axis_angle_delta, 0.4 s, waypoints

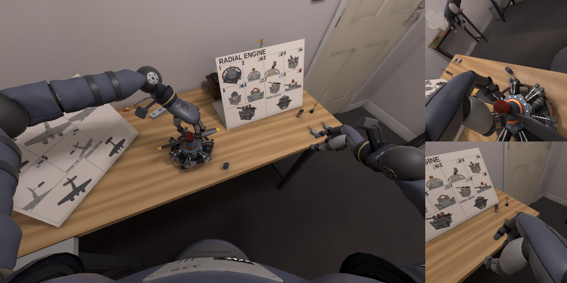R 449 -331 171, 35 51 -79, 82 -58 0, 21, tips 15 22 124, 15 72 125, 7 43 74, -10 40 66, -21 39 60. L 511 83 129, 0 1 -100, 24 97 1, 31, tips 16 -24 123, 24 -69 125, 5 -70 124, -10 -42 57, -22 -41 51. Base. Head 0 54. Camera 123 0 625, 58 0 -81, 0 -100 0

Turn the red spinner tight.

right position: 0.0 0.0 0.0; gripper: 2.1; thumb: 0.0 0.0 0.0; index: 0.0 0.0 0.0; middle: 0.0 0.0 0.0; ring: 0.0 0.0 0.0; little: 0.1 0.0 0.0
left position: -0.1 0.1 0.0; rotation: 0.00 0.00 1.00 32.9; gripper: 3.3; thumb: -0.1 0.1 0.1; index: 0.0 -0.1 0.0; middle: 0.1 0.0 0.1; ring: 0.0 0.1 0.8; little: 0.0 0.1 0.6
base: 0.0 0.0 0.0
head: 0.1 0.0
